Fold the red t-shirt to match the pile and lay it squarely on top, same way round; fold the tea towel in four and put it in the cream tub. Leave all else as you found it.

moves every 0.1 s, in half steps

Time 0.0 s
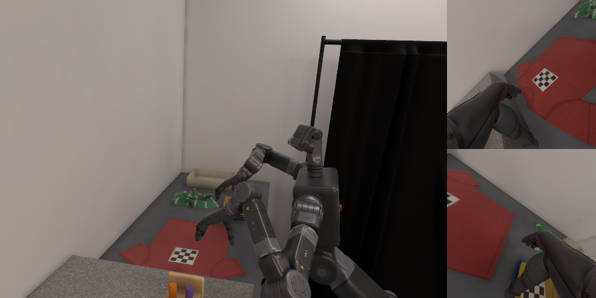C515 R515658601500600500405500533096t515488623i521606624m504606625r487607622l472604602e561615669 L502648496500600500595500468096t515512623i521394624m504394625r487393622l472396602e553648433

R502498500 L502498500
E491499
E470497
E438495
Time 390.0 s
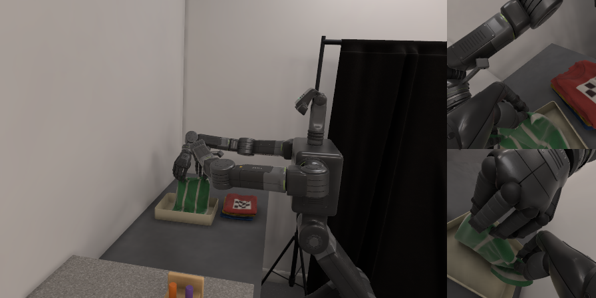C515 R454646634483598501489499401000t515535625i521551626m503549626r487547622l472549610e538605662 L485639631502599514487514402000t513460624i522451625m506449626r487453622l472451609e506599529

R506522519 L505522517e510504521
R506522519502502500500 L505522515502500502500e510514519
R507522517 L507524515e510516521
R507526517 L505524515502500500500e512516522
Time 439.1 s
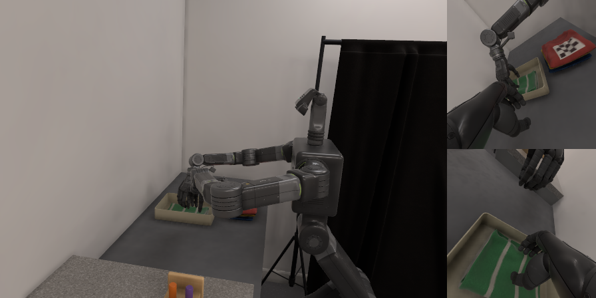C515 R466673619500600507469507405047t515516624i521578626m503578626r487578622l473580609e545620664 L482654570499600508518508402026t515474624i521433625m504432625r487432622l472430609e509598468

R539510491499490496500
R533508492499492496500
R525506493500494498500
R519506494
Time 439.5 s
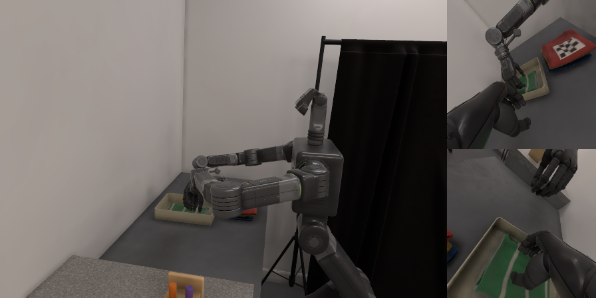C515 R474675617501600507475507403047t515516624i521578626m503578626r487578622l473580609e548621667 L482654570499600508518508402026t515474624i521433625m504432625r487432622l472430609e509598469

R511502496500498500500
hold
hold
hold
R500490500500502500500t500495501i500505500m501505500r500506500l500505500 L501494486500498502500t500506500i500494500m500494500r500494500l500494500
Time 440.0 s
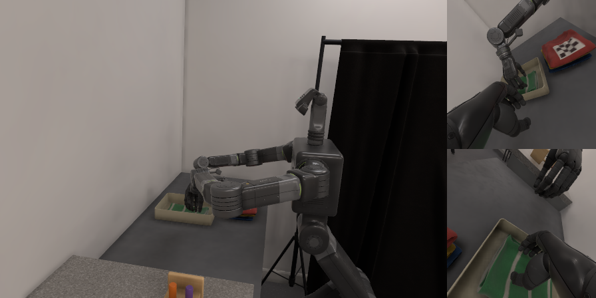C515 R476676617502600507476507403047t515516624i521578626m503578626r487578622l473580609e549622667 L482654570499600508518508402027t515474624i521433625m504432625r487432622l472430609e509598469

R500484500498504500500t500489501i500511500m501511500r500511500l500508500 L501490471502496502500t500512500i500488500m500489500r500488500l501490500
R502474498498508500500t500484500i500516500m500516500r500516500l500512498 L499486453502492502500t500516500i500484500m500484500r501487500l500484500
R501468496498510500500t500483500i500515500m500517500r500517500l500512496 L501484441502490500500t500518500i500482500m500483500r501485500l500483499
R499466494498510500500t500483498i500513499m500517499r500517500l500514494 L500482437502488502500t500518500i500482500m500482500r500483500l500484497
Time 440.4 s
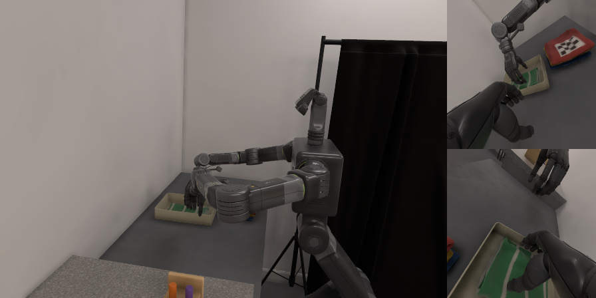C515 R475671616502600505471506405085t514497625i521596626m504597626r487598622l473595607e549620668 L482651560498600510524510403065t515493625i521413625m504413625r488415622l472410609e513597460

R497470494498510500500t501488498i500509499m500512499l499511495 L499484441504490501500t500517500i500483500m500483500r500484500l500487495
R497472494498510502500i500507498r500506499 L498484445504490501500t500516498i500485499m500484500r500482500l500488494e532490453
R497476494498510502500i500505499l500503498 L501486449502490500500l500493496
R497480493498512500500r500501500l500501499 L501486453502488500500t500506499l499494497
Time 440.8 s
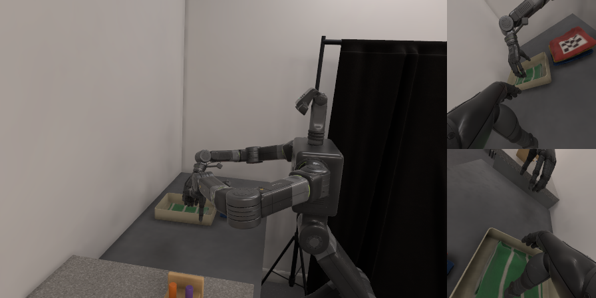C515 R474666615501600504464504407096t515488623i521606624m504606625r487607621l472603603e550619669 L482649549496599512531513406096t515511623i521395624m504395625r488394622l473399604e520595450

R497484493498512500500 L502490459502490500500m500498500
R494488489498518502500 L501490461502490502500
R491490485496524503500 L501490463502492502500
R490492479496526503500 L502492465502492500500
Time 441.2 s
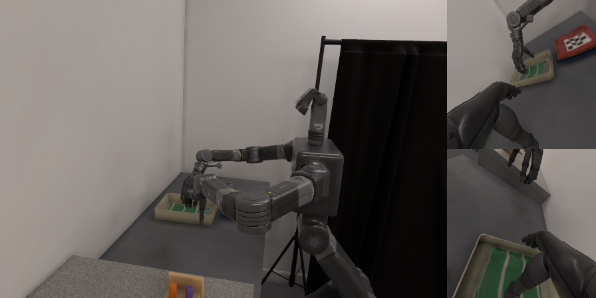C515 R473663612501600502451502413096t515488623i521606624m504606625r487607622l473601604e550618670 L481647541494599514537515408096t515512623i521395624m504394625r488394622l472396602e526595443

R489492476496528503500 L502492467502492500500
R486494470496528503500 L502492469502490502500
R484494466496528503500 L503492471502490502500
R483494464499526504500e486496490 L503494473500492502500
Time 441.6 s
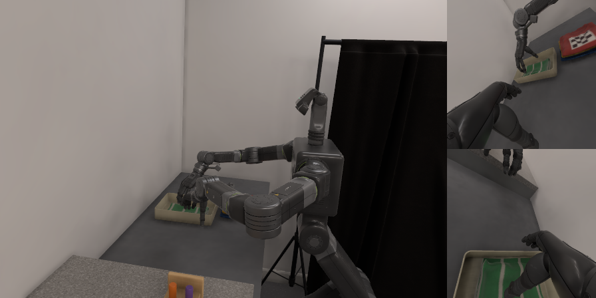C515 R469663606499600499434499425096t515488623i521606624m504606625r487607622l473601604e549619669 L482646534493599515543517411096t515512623i521395624m504394625r488394622l472396602e532595438

R483492464499526504500 L503494473500492500500
R481494465496528503500 L503492475502492500500
R481494465496528503500 L504492477502492502500
R484496466496528503500 L505494481502492502500
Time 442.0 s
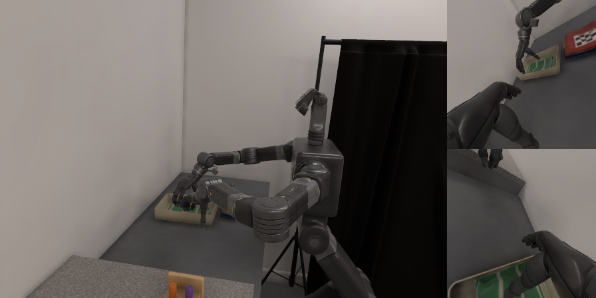C515 R465662598497600498421497439096t515488623i521606624m504606625r487607622l473601604e545619665 L482645529491598515548518414096t515512623i521395624m504394625r488394622l472396602e537595435

R486496468499528504500 L505494483502490502500
R489498472499528504500 L504492487502492502500
R489500476498528502500 L504492489502492502500
R489506476498528502500 L504492489500494500500
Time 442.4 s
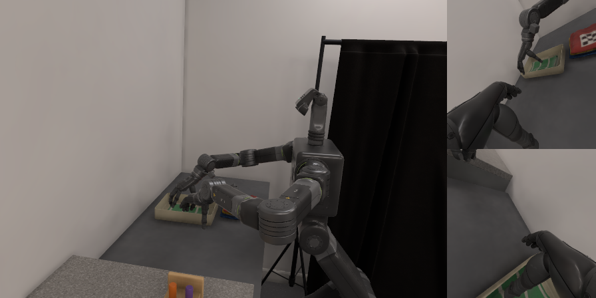C515 R462662592495600498410494457096t515488623i521606624m504606625r487607622l473601604e542621661 L482644526489598517553520418096t515512623i521395624m504394625r488394622l472396602e541595432

R490514478498528502500 L506494489500496500500
R492522479498528502500 L504494491500496502500
R493526483500526502500 L505494495502496502500
R496528489500524502500 L506494497502496500500
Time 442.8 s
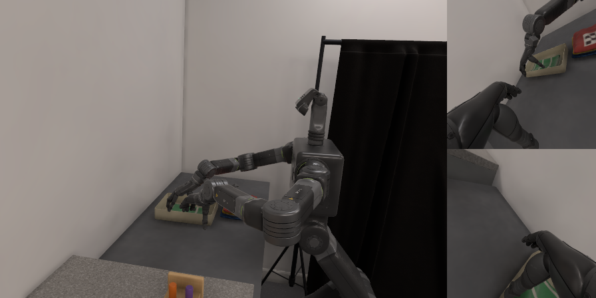C515 R460667588494600498403493475096t515488623i521606624m504606625r487607622l473601604e540625655 L483643524488598517556521419096t515512623i521395624m504394625r488394622l472396602e543594431

R499532494500520502500 L506496499500496500500
R502538498500514500500e502516487
R502544502500508500500
R503546504
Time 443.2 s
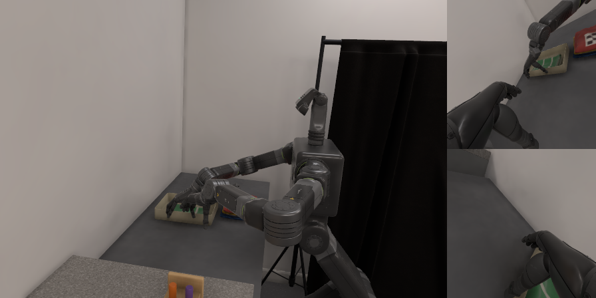C515 R460676587493600499402493484096t515488623i521606624m504606625r487607622l473601604e540629652 L483643524488598517557521420096t515512623i521395624m504394625r488394622l472396602e544594430

R503544504500502500500
R503536504
R502524502500502502500
R502512502
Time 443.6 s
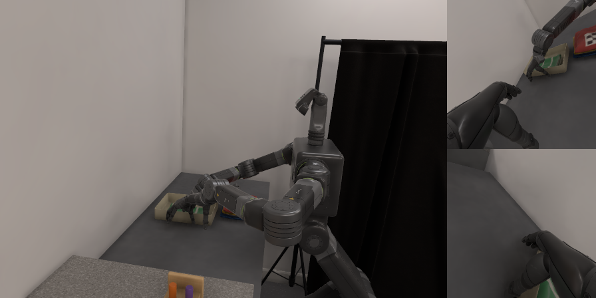C515 R460683588493600499401493485096t515488623i521606624m504606625r487607622l473601604e541633650 L483643524488598517557521420096t515512623i521395624m504394625r488394622l472396602e544594430

hold
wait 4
R503496504 L503496504
hold
hold
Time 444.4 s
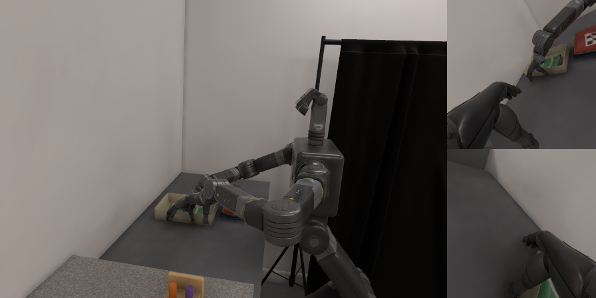C515 R460683588493600499401493485096t515488623i521606624m504606625r487607622l473601604e542633650 L483643524488598517557521420096t515512623i521395624m504394625r488394622l472396602e543594431

hold
R501498506 L502498502
R502498512
R504498522
R507498525
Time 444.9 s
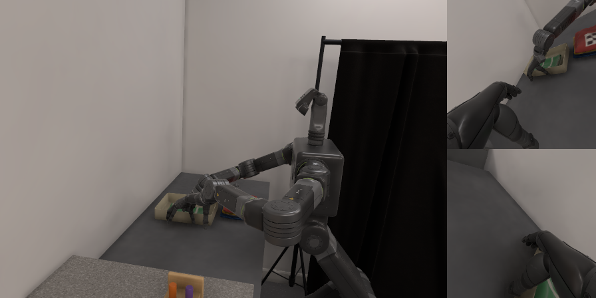C515 R460683590493600499401493485096t515488623i521606624m504606625r487607622l473601604e542633652 L483643524488598517557521420096t515512623i521395624m504394625r488394622l472396602e543594431

R507498527
R507498527l499502499
R507498527
R505498528498498500500l498503499
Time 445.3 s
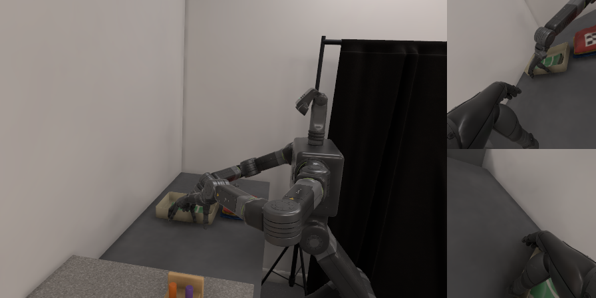C515 R461683595493600499401493485096t515488623i521606624m504606625r487607622l473602603e545632655 L483643524488598517557521420096t515512623i521395624m504394625r488394622l472396602e543594431

R505498526l498504498
R505498528l498503498
R507498525t499500500l498502499e507490517
R505498528
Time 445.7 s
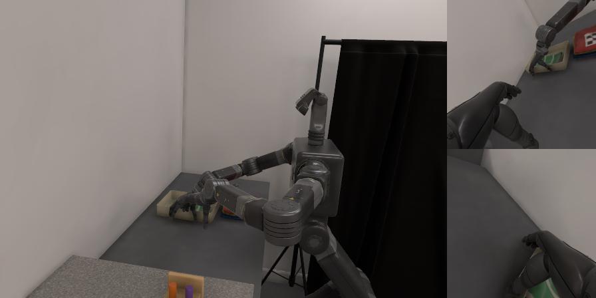C515 R461683600493600499402492484096t516488623i521606624m504606625r487607622l472605602e547631659 L483643524488598517557521420096t515512623i521395624m504394625r488394622l472396602e543594431

R505498528
R505498528
R506498523l499500500
R506498519l499499500
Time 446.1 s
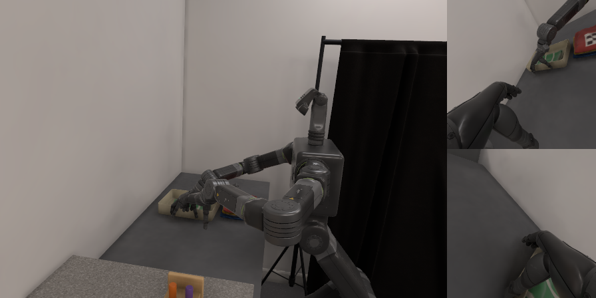C515 R462683605493600499402492484096t516488623i521606624m504606625r487607622l471606601e549630662 L483643524488598517557521420096t515512623i521395624m504394625r488394622l472396602e543594431

R503498516500498500500l500499501
R503498514l500499501
Rt498499499
hold
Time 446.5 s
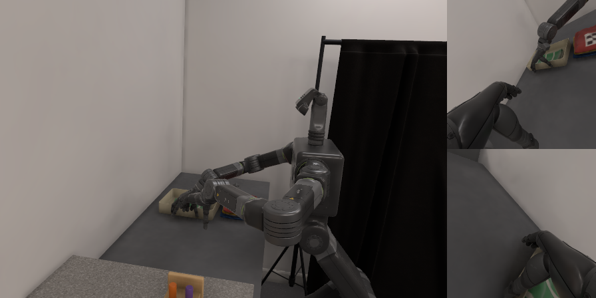C515 R462683607493600498402492483096t516488623i521606624m504606625r487607622l471605602e550629664 L483643524488598517557521420096t515512623i521395624m504394625r488394622l472396602e543594431

hold
hold
Rt498499500
hold
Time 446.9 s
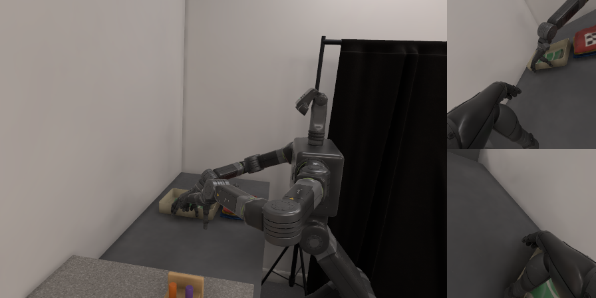C515 R462683607493600499402493483096t515488623i521606624m504606625r487607622l472604602e550629664 L483643524488598517557521420096t515512623i521395624m504394625r488394622l472396602e543594431

hold
R503498504t498499499
R504498509l501500500
R506498519
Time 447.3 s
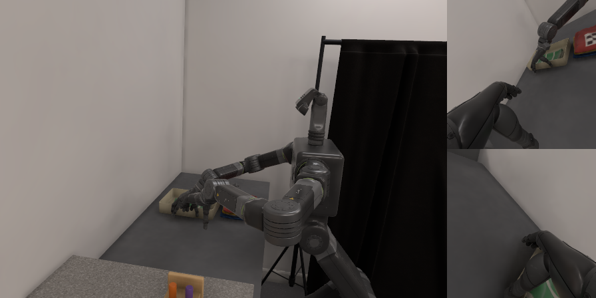C515 R462683608493600499402493483096t515488623i521606624m504606625r487607622l472604602e550629664 L483643524488598517557521420096t515512623i521395624m504394625r488394622l472396602e543594431

R508498531
R507498539500498500500t498500500l499501500
R508498541t498501500
R508498543t499502500
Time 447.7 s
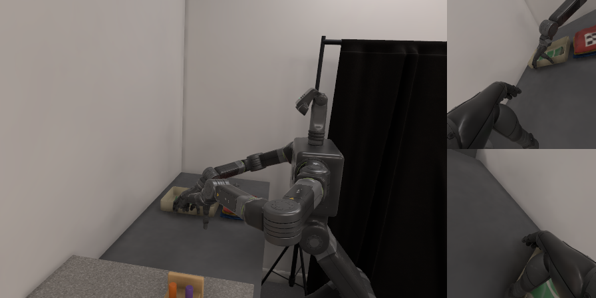C515 R463683616493600499402493483096t514488622i521606624m504606625r487607622l473604602e553628668 L483643524488598517557521420096t515512623i521395624m504394625r488394622l472396602e543594431

R510500543500498500500t500503500
R510500543t499503500
R510500543t498503500l498501499
R510498543500498498500t499503501
